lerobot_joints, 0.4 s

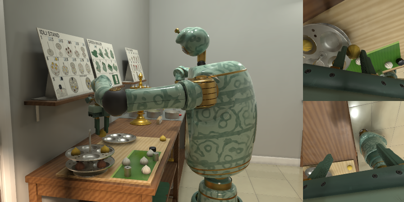R joints 82 122 -71 122 -104 106 53, 241 -510 193, 0 17 -99, -100 -7 -2, 110. L joints 95 31 -80 96 124 -117 67, 522 130 152, 3 -3 -100, -59 -81 0, 34. Torso joints 270. Base. Camera 73 1203 448, 20 -97 -14, -98 -20 1
{"right_j1.pos": 81.9, "right_j2.pos": 122.4, "right_j3.pos": -70.5, "right_j4.pos": 121.7, "right_j5.pos": -103.7, "right_j6.pos": 106.1, "right_j7.pos": 52.5, "right_grip.pos": 100, "left_j1.pos": 94.6, "left_j2.pos": 31.5, "left_j3.pos": -80.0, "left_j4.pos": 96.4, "left_j5.pos": 124.2, "left_j6.pos": -117.2, "left_j7.pos": 67.3, "left_grip.pos": 31, "t1.pos": 270.2, "forward.pos": 0.0, "left.pos": 0.0, "turn_left.pos": 0.0}

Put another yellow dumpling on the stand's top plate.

{"right_j1.pos": 81.8, "right_j2.pos": 122.4, "right_j3.pos": -70.5, "right_j4.pos": 121.6, "right_j5.pos": -103.7, "right_j6.pos": 106.1, "right_j7.pos": 52.5, "right_grip.pos": 100, "left_j1.pos": 90.8, "left_j2.pos": 36.2, "left_j3.pos": -77.5, "left_j4.pos": 90.5, "left_j5.pos": 120.5, "left_j6.pos": -116.3, "left_j7.pos": 55.7, "left_grip.pos": 30, "t1.pos": 270.2, "forward.pos": 0.0, "left.pos": 0.0, "turn_left.pos": 0.0}
